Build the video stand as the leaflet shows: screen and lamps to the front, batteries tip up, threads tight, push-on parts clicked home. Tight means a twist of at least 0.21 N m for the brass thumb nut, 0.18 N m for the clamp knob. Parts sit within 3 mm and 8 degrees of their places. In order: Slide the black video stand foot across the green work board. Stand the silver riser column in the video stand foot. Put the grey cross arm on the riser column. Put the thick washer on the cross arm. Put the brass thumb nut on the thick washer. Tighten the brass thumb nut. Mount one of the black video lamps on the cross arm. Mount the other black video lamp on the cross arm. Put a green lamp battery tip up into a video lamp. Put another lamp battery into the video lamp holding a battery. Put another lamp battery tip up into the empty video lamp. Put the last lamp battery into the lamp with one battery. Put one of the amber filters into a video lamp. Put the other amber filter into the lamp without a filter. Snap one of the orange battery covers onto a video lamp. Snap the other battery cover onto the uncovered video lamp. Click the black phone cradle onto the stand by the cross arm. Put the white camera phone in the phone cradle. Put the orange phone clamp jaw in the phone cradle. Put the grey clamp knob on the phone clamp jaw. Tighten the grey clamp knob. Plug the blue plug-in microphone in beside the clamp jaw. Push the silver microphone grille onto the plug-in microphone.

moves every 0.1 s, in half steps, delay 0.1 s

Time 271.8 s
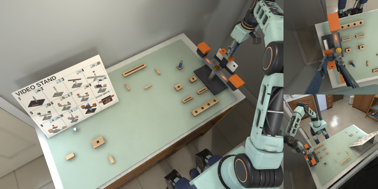C562 R612689408497600498412497453024e594599327

hold
hold
R496500499501498502510
hold
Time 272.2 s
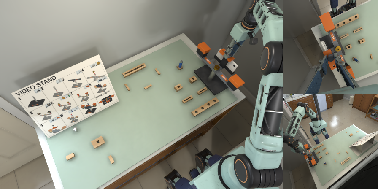C562 R612689408497600498408497462024e593599327

hold
hold
R503500501500492500500
R500500500500452500500
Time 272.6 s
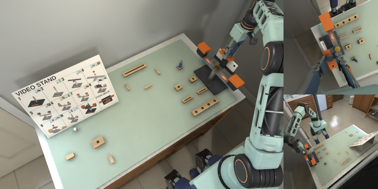C562 R612689408497600499408496461035e593599327

R500500500503410501500e524498497
R500500500503392501500
R502500499503388501500
R498500501503386503500
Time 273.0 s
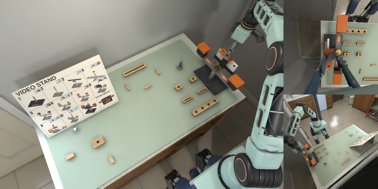C562 R612689408497600498452497412035e598599326

R500500500503388503500
R502500499503386501500
R500502500503386501500
R500502500503390501500e529500497
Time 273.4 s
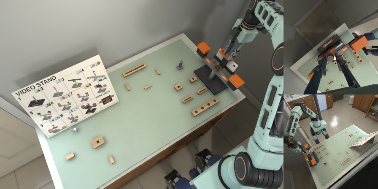C562 R612689408497600498525499403035e602598325

R500500500503390503500
R502500499503388503500
R500500500503386501500
R500500500503386501500
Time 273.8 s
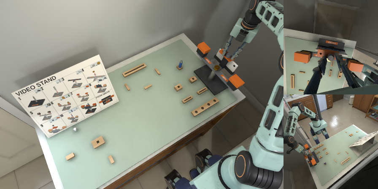C562 R612689408497600498589502455035e607599325

R500500500503388501500
R500500500503388503500
R500500500503388503500
R500500500504388501500e530506497
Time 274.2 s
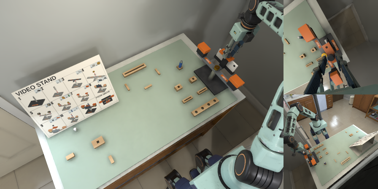C562 R612689408497600498587504549035e613600324

R500500500503390501500
R500500500503386501500
R500500500503388503500
R499500498503390503500
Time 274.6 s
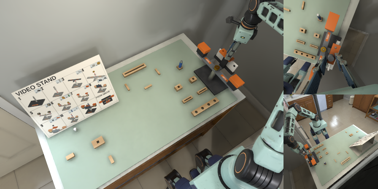C562 R612689408497600498531503595035e618601324

R500500500503398501500
R501502502503438501500
R499500503502478499465
R500500500500498500500
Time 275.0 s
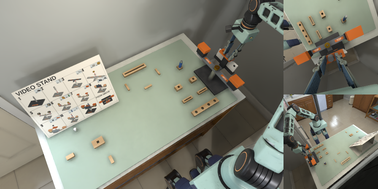C562 R612689408497600498462500593035e622603324

hold
hold
R500500500500500500500
hold
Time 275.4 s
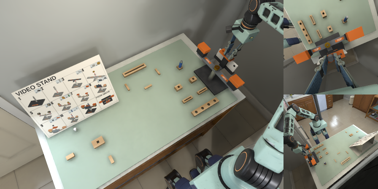C562 R612689408497600498461500592025e622603324

R500500500500508500500
R500500500499548498500
R500500500497592499500
R500500500497612499500
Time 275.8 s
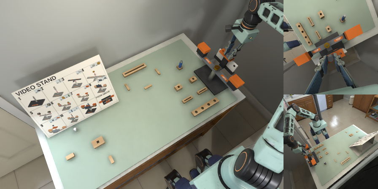C562 R612689408497600498476501597024e621602324

R499500498495618497500
R499500498495618497500e480494502
R499500498495616497500
R499500498496616499500
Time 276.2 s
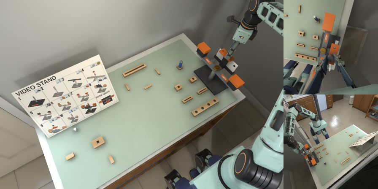C562 R612689409497600499568503574024e615600324

R499500496496614499500
R499500496496618499500
R499500496496614499500
R497500497496616499500
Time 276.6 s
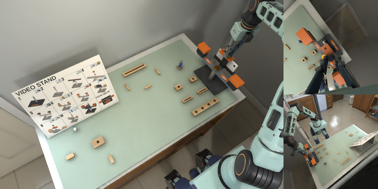C562 R612690409497600499600503506024e610599324

R497500497494616500500
R497500497496612499500
R495500497496614499500
R495500497496616499500e482500501
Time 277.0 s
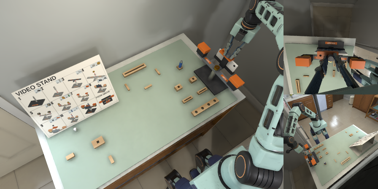C562 R612690409497600499568501427024e604598325

R495500497496614499500
R497500499497616499500
R497500499497608499500
R497500499497570499500
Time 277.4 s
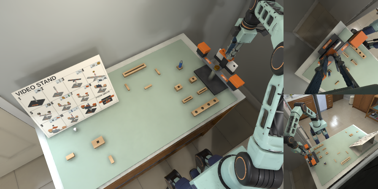C562 R612690409497600498488498401024e600598326

hold
hold
hold
R499500498500504500511
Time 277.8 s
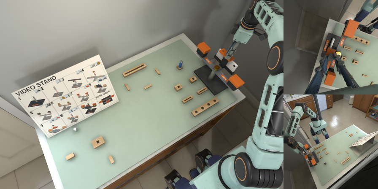C562 R612690409497600499459497409024e598598326

hold
hold
hold
hold
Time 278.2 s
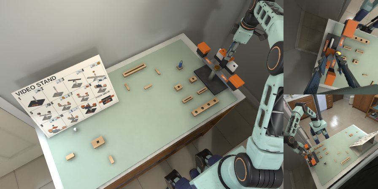C562 R612690408497600499458497409036e598598326

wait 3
R499502498
hold
R500500500
hold
hold
R502484499
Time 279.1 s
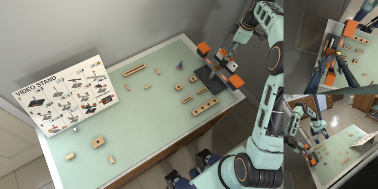C562 R612690408497600499458497409036e598598326

R497468499
R474460496500496500500
R446464496500494500500
R418490498499492498500
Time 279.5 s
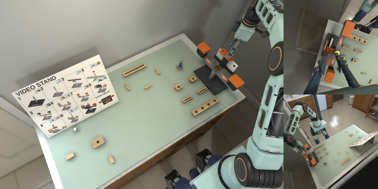C562 R610684408497600499459497409036e597597324

R400526502499490498500
R397550511499490498500
R402558520502490499500
R405566531502490499500
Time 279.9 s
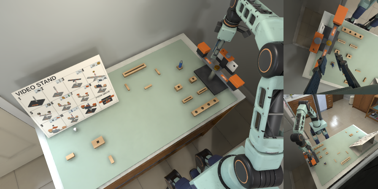C562 R590688408498600498465498406036e589597324

R412568540502490499500e469550543
R418574546502490499500
R427574548502492499500
R437572547502494499500
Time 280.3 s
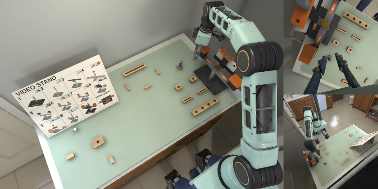C562 R568705418500600499473499404036e579612337

R448568543503494501500
R472550530503496501500
R484536517
R496516508
